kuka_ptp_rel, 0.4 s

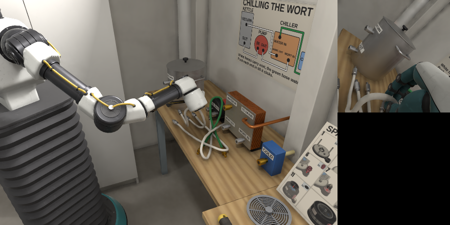R joints 15 53 76 102 -55 -67, 521 -456 178, 40 21 -89, 69 58 44, 1, tips 17 41 123, 24 57 125, 7 56 126, -10 43 55, -22 42 51. Torso joints 405. Base. Camera -258 -1028 726, 63 59 -51, 66 -75 -5

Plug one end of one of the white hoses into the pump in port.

PTP_REL {A1 -1.10, A2 -1.03, A3 -5.30, A4 -4.50, A5 1.05, A6 -4.04}
GRIP(0.0)
